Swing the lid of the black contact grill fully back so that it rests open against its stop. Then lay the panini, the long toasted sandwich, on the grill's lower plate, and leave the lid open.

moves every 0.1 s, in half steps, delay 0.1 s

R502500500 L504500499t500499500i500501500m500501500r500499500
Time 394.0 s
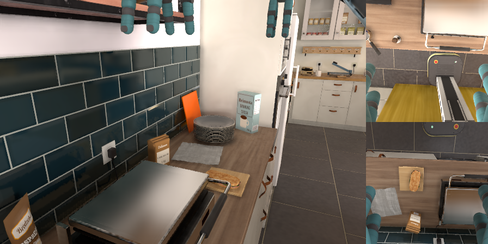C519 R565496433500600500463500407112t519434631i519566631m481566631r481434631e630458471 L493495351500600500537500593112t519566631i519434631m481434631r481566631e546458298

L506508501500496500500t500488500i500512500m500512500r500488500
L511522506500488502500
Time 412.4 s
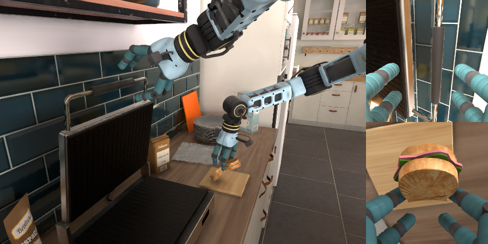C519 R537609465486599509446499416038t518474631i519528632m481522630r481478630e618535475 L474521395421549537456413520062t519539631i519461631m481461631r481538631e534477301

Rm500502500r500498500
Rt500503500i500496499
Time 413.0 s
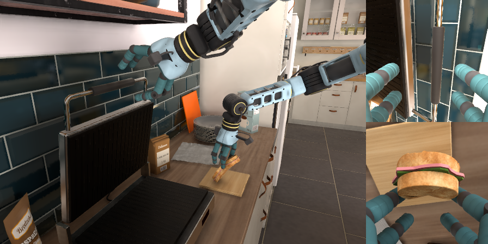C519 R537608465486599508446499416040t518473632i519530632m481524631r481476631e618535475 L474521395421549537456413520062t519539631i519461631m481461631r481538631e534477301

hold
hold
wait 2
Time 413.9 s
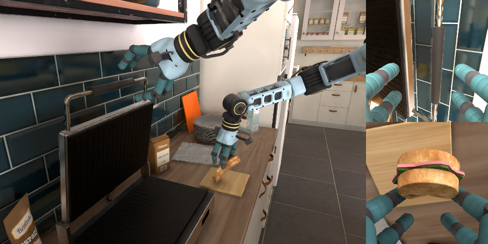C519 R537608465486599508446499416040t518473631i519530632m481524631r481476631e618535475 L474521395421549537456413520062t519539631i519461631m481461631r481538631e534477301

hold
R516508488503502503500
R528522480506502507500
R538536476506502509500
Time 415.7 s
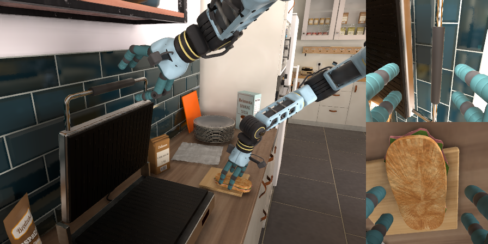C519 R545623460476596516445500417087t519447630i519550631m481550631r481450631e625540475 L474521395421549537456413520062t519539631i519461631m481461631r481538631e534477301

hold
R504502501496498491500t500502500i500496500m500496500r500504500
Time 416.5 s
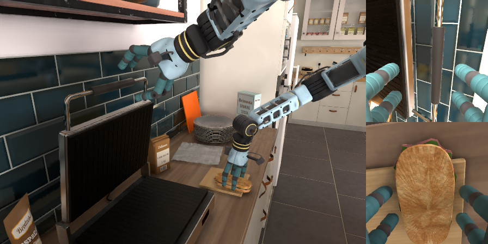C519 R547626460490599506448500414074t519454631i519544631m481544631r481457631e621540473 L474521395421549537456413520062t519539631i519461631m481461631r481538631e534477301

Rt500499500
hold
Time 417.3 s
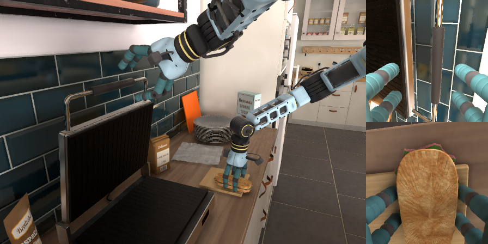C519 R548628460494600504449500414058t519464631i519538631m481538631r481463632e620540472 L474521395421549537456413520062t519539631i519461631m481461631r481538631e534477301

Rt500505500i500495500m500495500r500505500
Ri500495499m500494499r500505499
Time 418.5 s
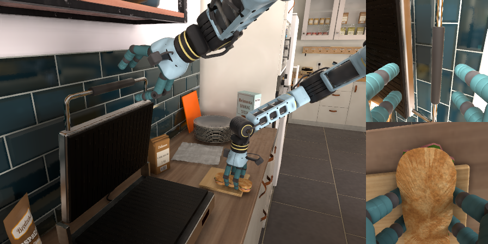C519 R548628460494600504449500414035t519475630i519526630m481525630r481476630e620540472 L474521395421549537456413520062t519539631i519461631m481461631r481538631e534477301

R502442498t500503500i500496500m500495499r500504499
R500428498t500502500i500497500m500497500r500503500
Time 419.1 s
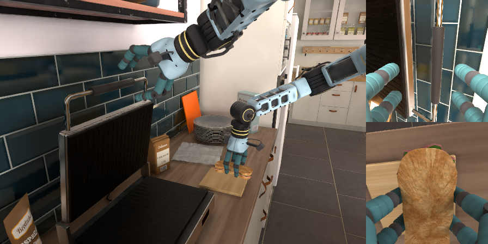C519 R547612460494600504449500414038t518474631i519528631m481527631r481473631e622535477 L474521395421549537456413520062t519539631i519461631m481461631r481538631e534477301

Rt500502499r500503499
Ri500496499m500496499
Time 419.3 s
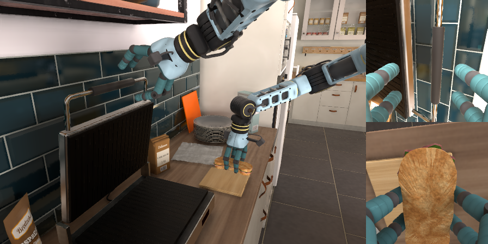C519 R547609460493600504450500413040t518473631i519530632m481528632r481472632e622534477 L474521395421549537456413520062t519539631i519461631m481461631r481538631e534477301

Ri500496499m500496499
Rt500502500
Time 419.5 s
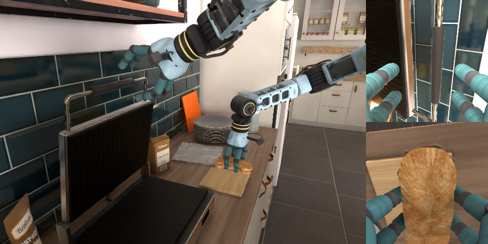C519 R547608460493600504450500413041t518473631i519530631m481529632r481471632e623534478 L474521395421549537456413520062t519539631i519461631m481461631r481538631e534477301

hold
Rt500504500i500494499m500494499r500506499
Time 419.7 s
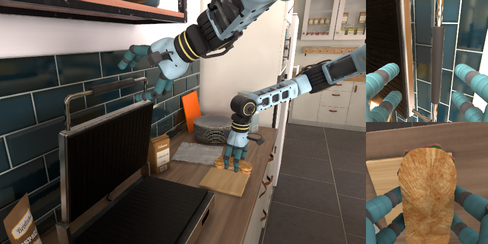C519 R547608460493600504450500413042t518472631i519531631m481529631r481471631e623534478 L474521395421549537456413520062t519539631i519461631m481461631r481538631e534477301

Rt500505499i500493499m500493499r500507499
hold
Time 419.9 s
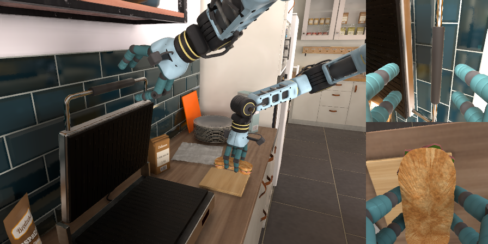C519 R547608460493600504450500413042t518472631i519531631m481529631r481471631e623534478 L474521395421549537456413520062t519539631i519461631m481461631r481538631e534477301

R502496498i500494499m500494499r500505499
R499480496t500503499i500495499m500495499
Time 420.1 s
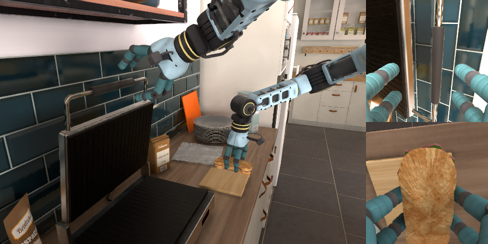C519 R547609460493600504450500413041t518473631i519530631m481529631r481472631e623534478 L474521395421549537456413520062t519539631i519461631m481461631r481538631e534477301

R494456491i500496499m500496499r500504499
R473434477501496504500t500502500
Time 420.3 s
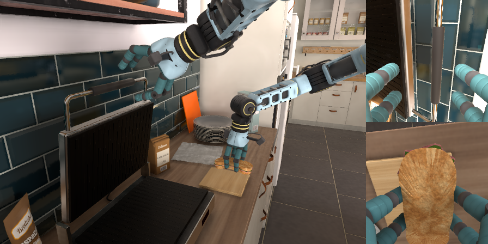C519 R547608460493600504450500413041t518473631i519530631m481529631r481472631e623533478 L474521395421549537456413520062t519539631i519461631m481461631r481538631e534477301

R449424460501490506500r500504499
R424436439502482510500i500496500
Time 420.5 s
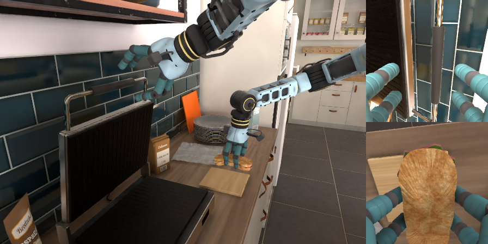C519 R545603459492600504450499413042t518473631i519530631m481529631r481472631e622532478 L474521395421549537456413520062t519539631i519461631m481461631r481538631e534477301

R407454426502478510500
R397476418502476512500e410502450
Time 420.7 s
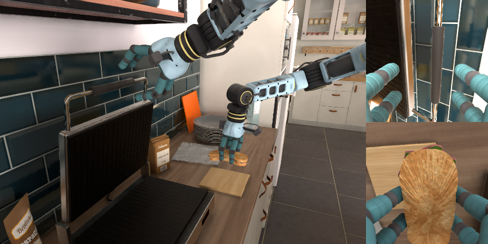C519 R539597454490599504454499411043t518472631i519531631m481529631r481472631e617532477 L474521395421549537456413520062t519539631i519461631m481461631r481538631e534477301

R394488416502474512500
R394494414503474514500
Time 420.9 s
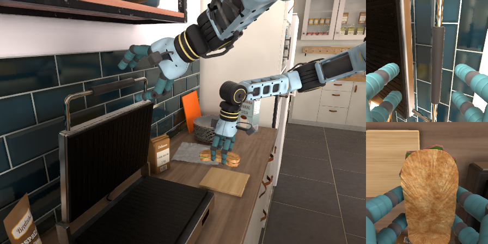C519 R530594447486599503461498408043t518472631i519531632m481529631r481472631e609532472 L474521395421549537456413520062t519539631i519461631m481461631r481538631e534477301

R394496414505474513500
R394498414505474513500r500504499
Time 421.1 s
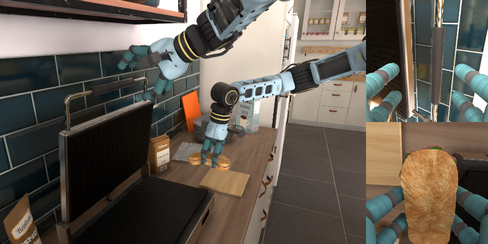C519 R521594440483599503468497405043t518472631i519531632m481529631r481472631e601532467 L474521395421549537456413520062t519539631i519461631m481461631r481538631e534477301

R394498414505474513500
R396508416505476513500
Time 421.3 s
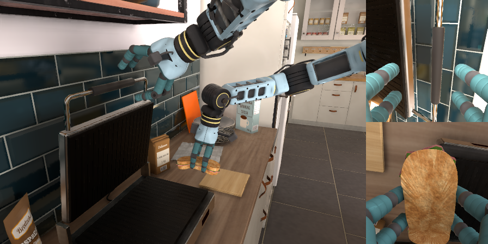C519 R511594433480598503476498403043t518472631i519531632m481529631r481472631e594532460 L474521395421549537456413520062t519539631i519461631m481461631r481538631e534477301

R399518419505478515500
R421538437505482513500
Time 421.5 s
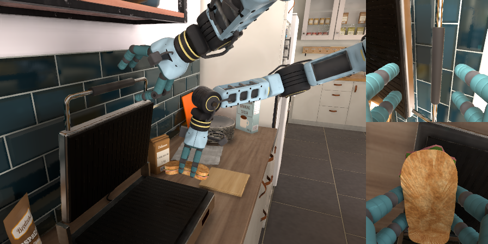C519 R502594426477597502483498401043t518472631i519531632m481529631r481472631e587531451 L474521395421549537456413520062t519539631i519461631m481461631r481538631e534477301

R448552458504488509500i500495499
R477556480503494505500
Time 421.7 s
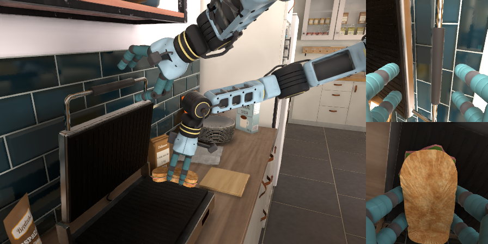C519 R494597419473596502489499401043t518472631i519531632m481529631r481472631e581530440 L474521395421549537456413520062t519539631i519461631m481461631r481538631e534477301

R494548493
R502532502
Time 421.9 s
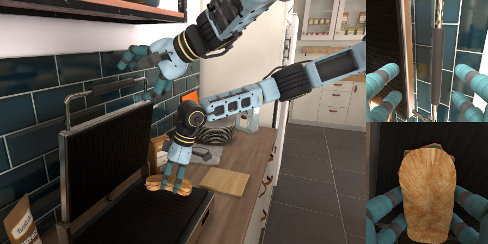C519 R490602417472596502492500400043t518472631i519531631m481529631r481472631e579530432 L474521395421549537455413520062t519539631i519461631m481461631r481538631e534477301

hold
hold
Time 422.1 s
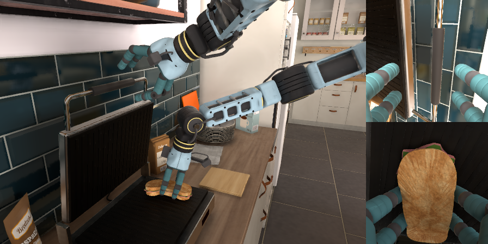C519 R490606417471596502492500400043t518472631i519531631m481529631r481472631e579531428 L474521395421549537456413520062t519539631i519461631m481461631r481538631e534477301

hold
hold
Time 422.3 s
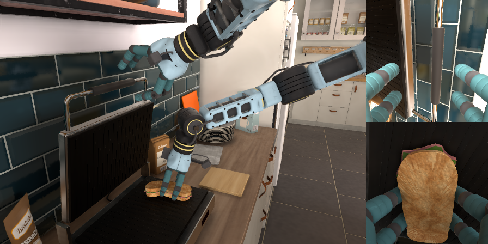C519 R490607417471596502492500400043t518472631i519531631m481529631r481472631e579531427 L474521395421549537456413520062t519539631i519461631m481461631r481538631e534477301

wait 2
R508496500r500504500
hold
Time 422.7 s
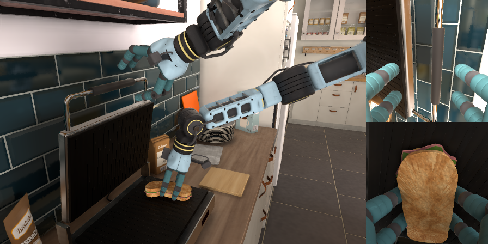C519 R490607417471596503492500400043t518472631i519531631m481529631r481472631e579531427 L474521395421549537456413520062t519539631i519461631m481461631r481538631e534477301

R509496502
R507496503
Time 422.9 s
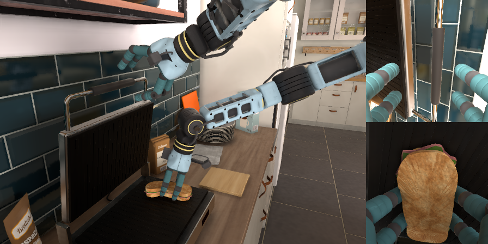C519 R490607417471596503492500400043t518472631i519531631m481529631r481471632e579531428 L474521395421549537456413520062t519539631i519461631m481461631r481538631e534477301

hold
hold
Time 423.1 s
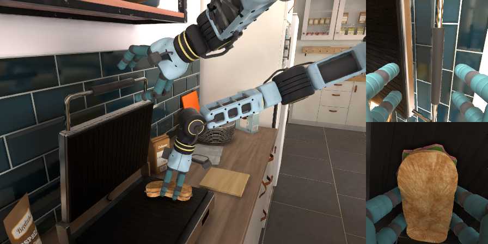C519 R490607417471596503492500400043t518472631i519531631m481529631r481471632e579531429 L474521395421549537456413520062t519539631i519461631m481461631r481538631e534477301

Rt500502500i500497500m500497500r500503500
Rt500494500i500504500m500505500r500495500
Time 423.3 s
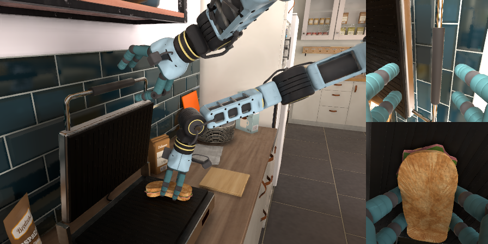C519 R490607417471596503492500400043t518472631i519531631m481529631r481471632e579531429 L474521395421549537456413520062t519539631i519461631m481461631r481538631e534477301

Rt500484500i500514500m500515500r500485500
Rt500481499i500517499m500518499r500482499
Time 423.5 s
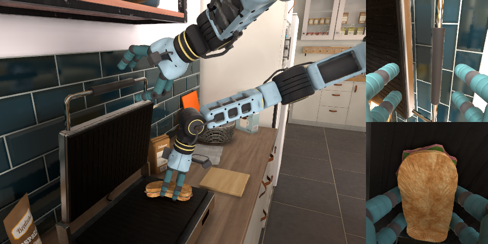C519 R490607417471596503492500400046t518470632i519532632m481531632r481469632e579531429 L474521395421549537456413520062t519539631i519461631m481461631r481538631e534477301

Rt500484499i500515499m500515499r500484499
Rt500492499i500508499m500508499r500491499
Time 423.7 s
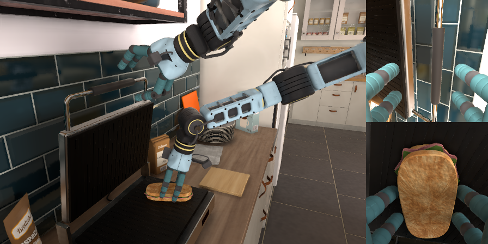C519 R490606417471596503492500400068t518458632i519542632m481541632r481459632e579531429 L474521395421549537456413520062t519539631i519461631m481461631r481538631e534477301

Rt500498500i500503500
Rm500501500r500499500
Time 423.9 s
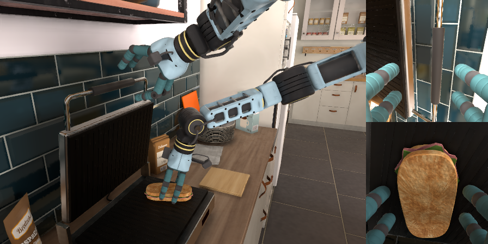C519 R490606417471596503492500400083t518450631i519549631m481548631r481452631e579531429 L474521395421549537456413520062t519539631i519461631m481461631r481538631e534477301

R504492501
R506476501
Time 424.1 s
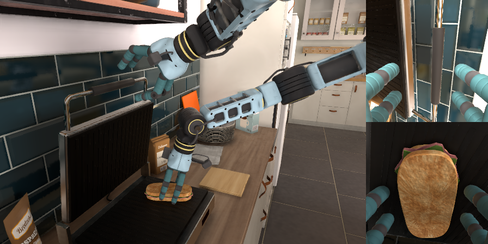C519 R490606417471596503492500400083t518450631i519550631m481549631r481451631e579531429 L474521395421549537456413520062t519539631i519461631m481461631r481538631e534477301

R510456500
R520432500
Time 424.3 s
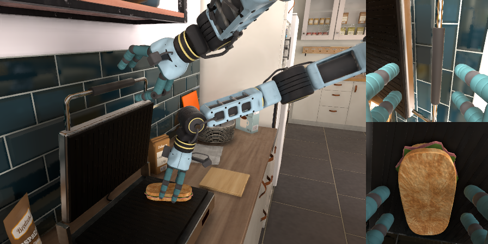C519 R490604417471596503492500400083t518451631i519550631m481549631r481451631e579531430 L474521395421549537456413520062t519539631i519461631m481461631r481538631e534477301

R539418502
R564418503
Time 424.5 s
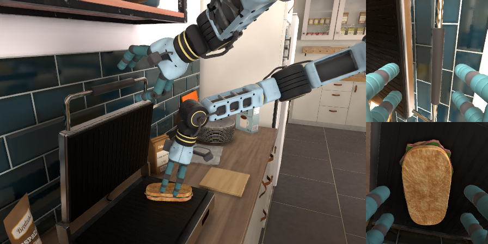C519 R492599417471596503492500400083t518451631i519550631m481549631r481451631e580531435 L474521395421549537456413520062t519539631i519461631m481461631r481538631e534477301

R584424503
R597430502
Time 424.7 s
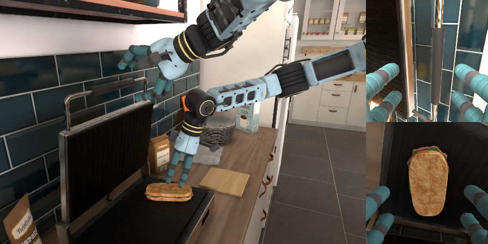C519 R497591417470595503492500400083t518451631i519550631m481549631r481451631e583530444 L474521395421549537456413520062t519539631i519461631m481461631r481538631e534477301

R601434503
R599438504
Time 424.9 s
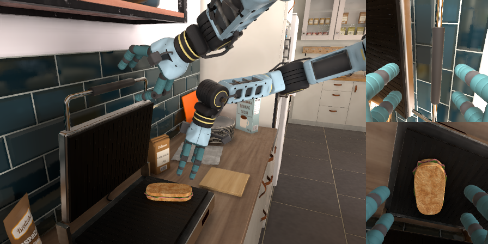C519 R505585417470595503492500400083t518451631i519550631m481549631r481451631e587530452 L474521395421549537456413520062t519539631i519461631m481461631r481538631e534477301

R590446501
R574456501
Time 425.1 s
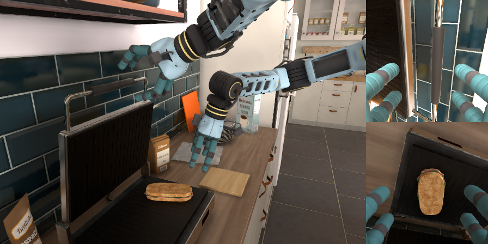C519 R514580418470595503492500400083t518451631i519550631m481549631r481451631e592529459 L474521395421549537456413520062t519539631i519461631m481461631r481538631e534477301

R553470501
R531482500
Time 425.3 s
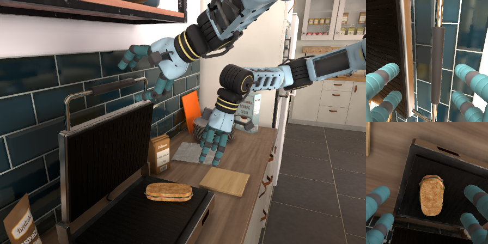C519 R520576418470595503492500400083t518451631i519550631m481549631r481451631e595529463 L474521395421549537456413520062t519539631i519461631m481461631r481538631e534477301

hold
hold
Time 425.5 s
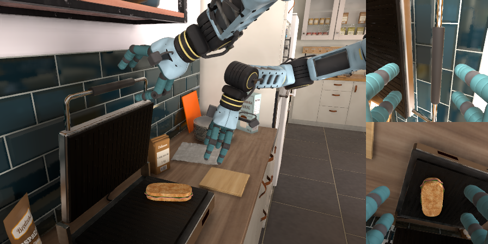C519 R522575418470595503492500400083t518451631i519550631m481549631r481451631e597528465 L474521395421549537456413520062t519539631i519461631m481461631r481538631e534477301

hold
hold
hold
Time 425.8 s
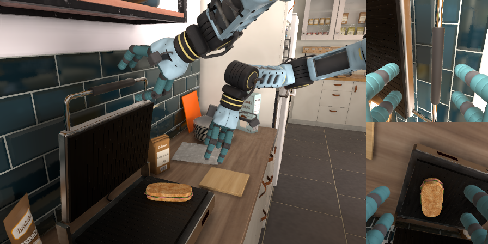C519 R522575418471596503492500400083t518451631i519550631m481549631r481451631e597528465 L474521395421549537456413520062t519539631i519461631m481461631r481538631e534477301

R502500500
R500500498
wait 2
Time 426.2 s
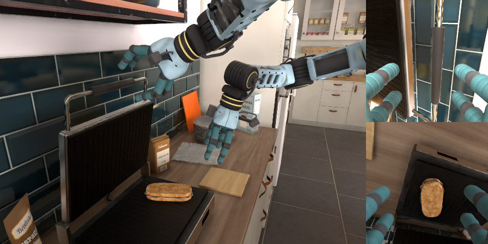C519 R522575418471596503492500400083t518451631i519550631m481549631r481451631e597528465 L474521395421549537456413520062t519539631i519461631m481461631r481538631e534477301

hold
hold
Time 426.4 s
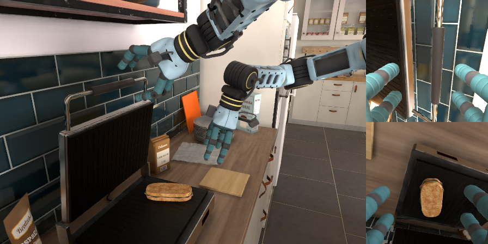C519 R522575417471596503492500400083t518451631i519550631m481549631r481451631e597528465 L474521395421549537456413520062t519539631i519461631m481461631r481538631e534477301

hold
hold
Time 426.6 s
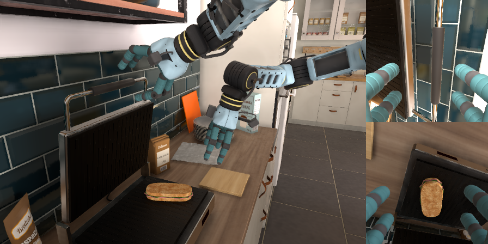C519 R522575417471596503492500400083t518451631i519550631m481549631r481451631e597528465 L474521395421549537456413520062t519539631i519461631m481461631r481538631e534477301

hold
hold
